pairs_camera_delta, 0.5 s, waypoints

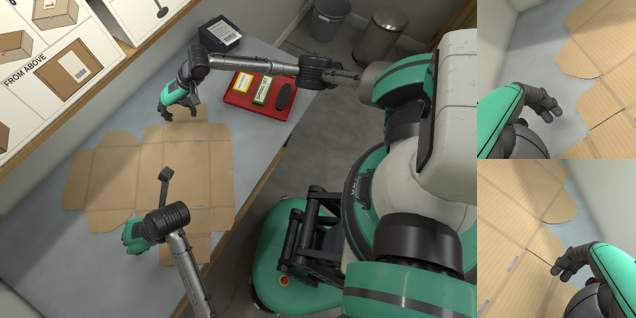R -179 -138 875, 12 42 90, -99 11 8, 59, tips 15 10 124, 24 84 125, 6 84 125, -10 40 66, -22 39 60. L -212 188 699, 11 42 90, 99 -9 -7, 59, tips 15 -10 124, 24 -84 125, 6 -84 125, -10 -40 66, -22 -39 60. Base. Camera 814, 5 -43 -90

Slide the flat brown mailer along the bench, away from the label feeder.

R: position x=-50 y=-10 z=+32 rotation rx=-0.1 ry=-0.8 rz=-0.2 grip=+1 thumb thumb_x=+0 thumb_y=+0 thumb_z=+0 index index_x=+0 index_y=+0 index_z=+0 middle middle_x=+0 middle_y=+0 middle_z=+0 ring ring_x=+0 ring_y=+0 ring_z=+0 little little_x=+0 little_y=+0 little_z=+0 | L: position x=-1 y=+22 z=+31 rotation rx=-0.1 ry=+0.0 rz=-0.8 grip=+1 thumb thumb_x=+0 thumb_y=+0 thumb_z=+0 index index_x=+0 index_y=+0 index_z=+0 middle middle_x=+0 middle_y=+0 middle_z=+0 ring ring_x=+0 ring_y=+0 ring_z=+0 little little_x=+0 little_y=+0 little_z=-1 | base forward=+0 left=+0 turn_left=+0.0
